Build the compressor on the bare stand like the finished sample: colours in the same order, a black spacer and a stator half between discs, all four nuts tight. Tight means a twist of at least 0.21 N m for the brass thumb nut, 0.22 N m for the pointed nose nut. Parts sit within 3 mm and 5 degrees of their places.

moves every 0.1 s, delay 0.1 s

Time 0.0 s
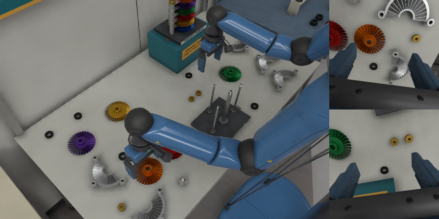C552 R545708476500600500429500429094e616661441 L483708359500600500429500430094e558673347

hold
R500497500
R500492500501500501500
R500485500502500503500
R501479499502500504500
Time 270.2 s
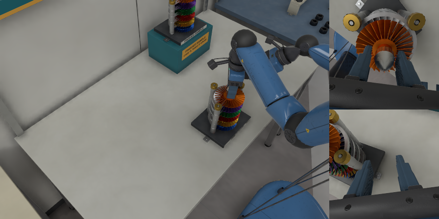C552 R584706461431571514520501598043e685664401 L560700430500600500495500600044e592658359

L500499500500445500500
L500500500500445500500
L500500500500446500500
L500500500499446500500
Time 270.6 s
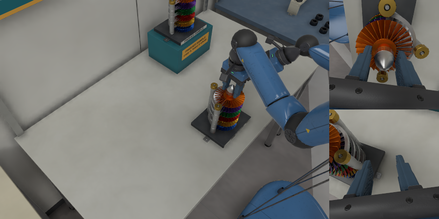C552 R584706461431571514520501598043e685664401 L560700430500600500422500562044e592658359

L501500500499445500500
L501499500500445500500
L500499499500445500500
L500500499500445500500
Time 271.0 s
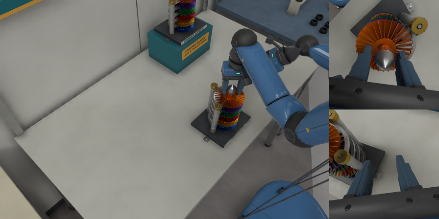C552 R584706461431571514520501598043e685664401 L561700430500600500402500482044e592658359

L500500500500446500500
L500500500500446500500
L500500500500445500500
L500500500500445500500
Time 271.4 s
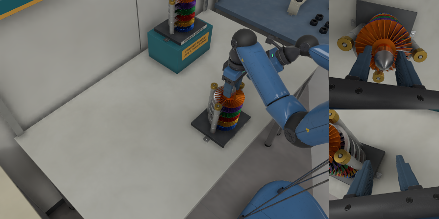C552 R584706461431571514520501598043e685664401 L561700430500600500448500414044e592658359

L500500500500445500500
L500499500500445500500
L500499500500445500500
L500500500500446500500
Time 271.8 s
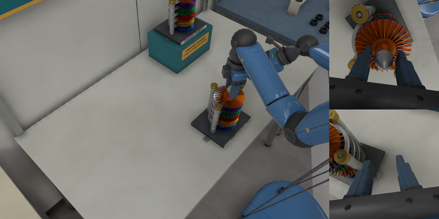C552 R584706461431571514520501598043e685664401 L560700430500600500531500405044e591658359

L500500500500445500500
L500500500500445501500
L500500499500445501500
L501500499500449500460
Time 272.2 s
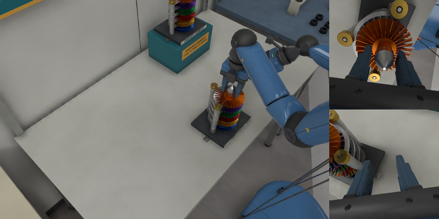C552 R584706461431571514520501598043e685664401 L560700430500600500592500460044e592658359

L500499500500467500460
L500499500500487500460
L500500500
L500500500500500500466
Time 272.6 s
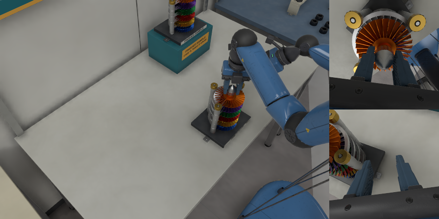C552 R584706461431571514520501598043e685664401 L560700430500600500599500490033e592658359

hold
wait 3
L500500500500523500500
L500500500500547500500
L500500500500554500500
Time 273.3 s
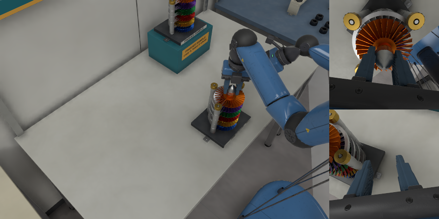C552 R584706461431571514520501598043e685664401 L560700430500600500594500465032e592658359

L501500500500554500500
L501500500500555500500
L501500500500555500500
L501500500500555500500
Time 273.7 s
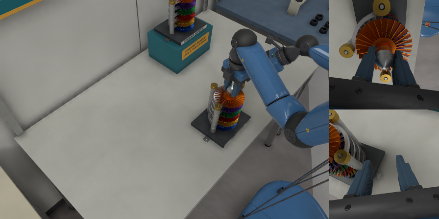C552 R584706461431571514520501598043e685664401 L560700430500600500536500407032e592658359

L501500499500555500500
L501500499500555500500
L501500499500555500500
L501500499500555499500
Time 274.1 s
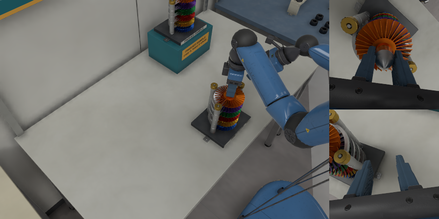C552 R584706462431571514520501598043e685664401 L560700431500600500454500411032e592658359

L501500499499555500500
L501500499500555500500
L501500499500555500500
L500500499499555500500
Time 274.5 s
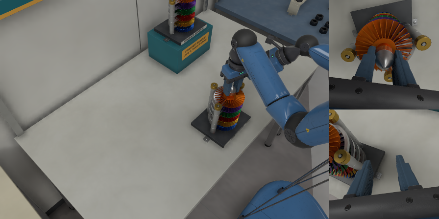C552 R584706461431571514520501598043e685664401 L560700431500600500403500476032e592658359

L500500499499554500500
L500500499500555500500
L500500499500555500500
L500500499500555500500
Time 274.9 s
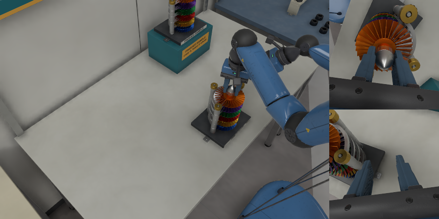C552 R584706461431571514520501598043e685664401 L561700431500600500418500557032e592658359

L500500499500555500500
L500500499500555500500
L500500499500555500500
L500500499500554500500
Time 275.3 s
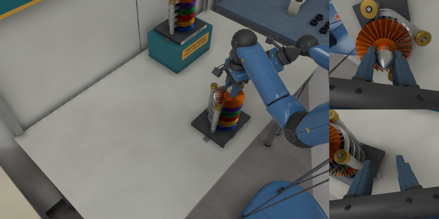C552 R584706461431571514520501598043e685664401 L561700431500600500489500599032e592658359

L500500499500555500500
L500500499500555500500
L500500500500551500514
L500500500500533500512
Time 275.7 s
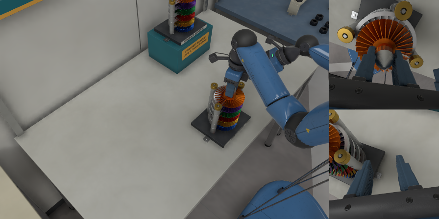C552 R584706461431571514520501598043e685664401 L561700430500600500567500574032e592658359

L500500500500509500500
L500500500500480500500
L500500500500456500500
L500500500500447500500
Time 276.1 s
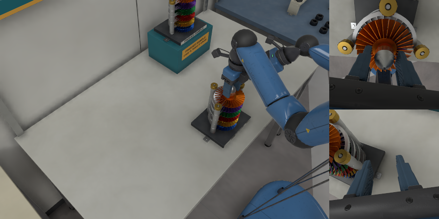C552 R584706461431571514520501598043e685664401 L561700430500600500563500577044e592658359

L500500500500446500500
L500500500500445500500
L500499500500445500500
L500499500500445500500
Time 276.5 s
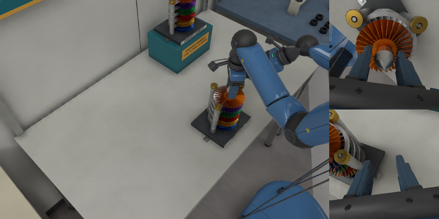C552 R584706461431571514520501598043e685664401 L561700430500600500484500599044e592658359

L500500500500445500500
L500500500500445500500
L500500499500445500500
L500499499500446500500
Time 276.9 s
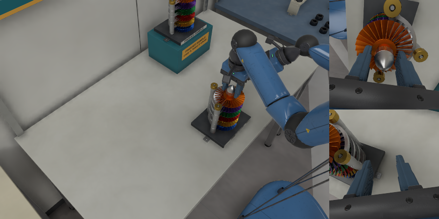C552 R584706461431571514520501598043e685664401 L560700430500600500415500553044e592658358

L500499500500446500500
L500500500500445500500
L500500500500445500500
L500500500500445500500
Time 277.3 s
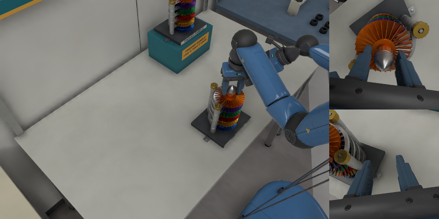C552 R584706461431571514520501598043e685664401 L560700430500600500404500471044e592658358

L501500500500445500500
L501500500500446499500
L500500500500446499500
L499499500500445500500
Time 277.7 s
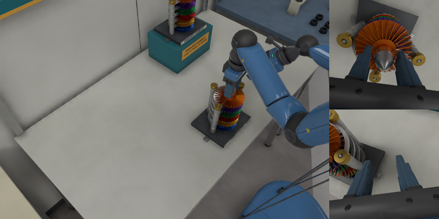C552 R584706461431571514520501598043e685664401 L561700430500600500458500409044e592658359

L500499500500445500500
L501500500500445500500
L500500500500445500500
L500500500500446500500
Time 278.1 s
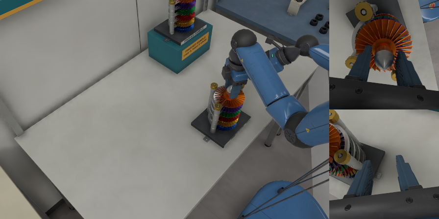C552 R584706461431571514520501598043e685664401 L561700430500600500541500409044e592658359

L500500500500446500500
L500500500500445500500
L500499499500448500460
L500499499500467501460
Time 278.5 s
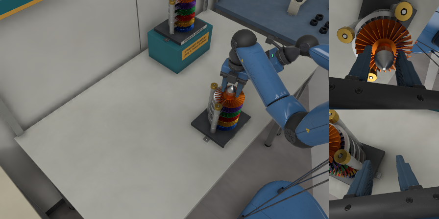C552 R584706461431571514520501598043e685664401 L560700430500600500595500469044e592658359

L500500500500487501460
L501500500500497500500
L500500500500500500464
L500500500500500500500
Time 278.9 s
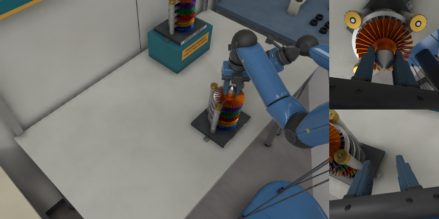C552 R584706461431571514520501598043e685664401 L560700430500600500599500490033e592658358

hold
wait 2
L500500500500524500500
L500500500500547500500
L500500500500554500500
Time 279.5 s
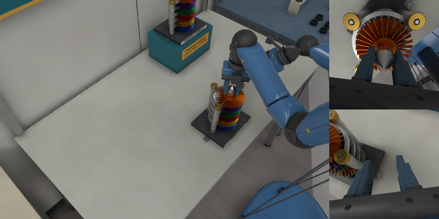C552 R584706461431571514520501598043e685664401 L560700430500600500594500465033e592658358

L501500500500555500500
L501500500500555500500
L501500500500555500500
L501500500500555500500
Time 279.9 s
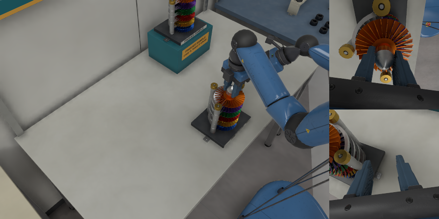C552 R584706461431571514520501598043e685664401 L560700430500600500536501407033e592658358

L501500499499555500500
L501500499499555500500
L501500499500554500500
L501500499500554500500
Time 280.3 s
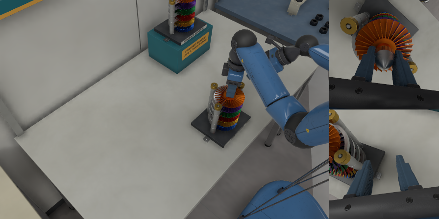C552 R584706461431571514520501598043e685664401 L560700431500600500453500411033e592658358

L501500499499555500500
L501500499499555500500
L501500499500555500500
L501500499500555500500
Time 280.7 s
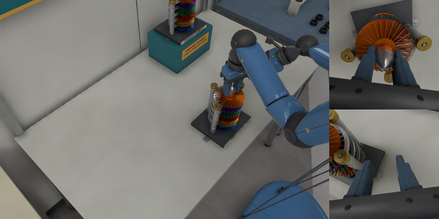C552 R584706461431571514520501598043e685664401 L560700431500600500403500476033e592658359

L500500499500555500500
L500500499500555500500
L500500499500554500500
L500500499500555500500
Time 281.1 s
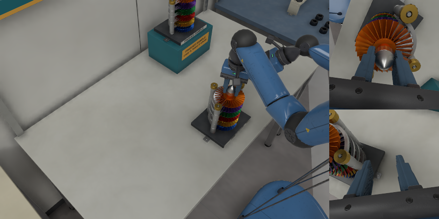C552 R584706461431571514520501598043e685664401 L561700431500600500418500557033e592658359

L500500499500555501500
L500500499500555500500
L500500499500555500500
L500500499500555500500
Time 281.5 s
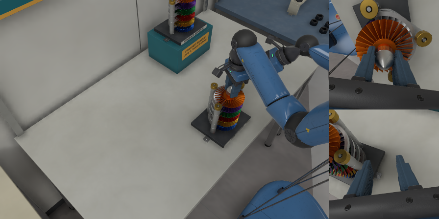C552 R584706461431571514520501598043e685664401 L561700431500600500489500599033e592658359

L500500499500555500500
L500500500500555500500
L500500500500551500514
L500500500500533500511
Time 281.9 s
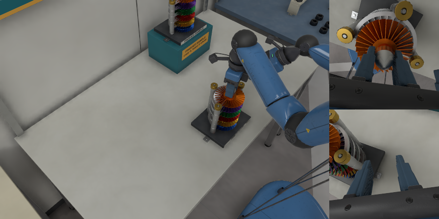C552 R584706461431571514520501598043e685664401 L561700430500600500567500574033e592658359

L500500500500509500500
L500499500500480500500
L500499500500456500500
L500499500500447500500
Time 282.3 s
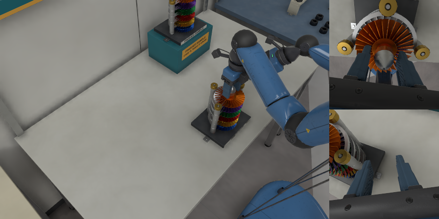C552 R584706461431571514520501598043e685664401 L561700430500600500564500577044e592658359

L500500500500445500500
L500500500500445500500
L500500500500445500500
L500500500500445500500
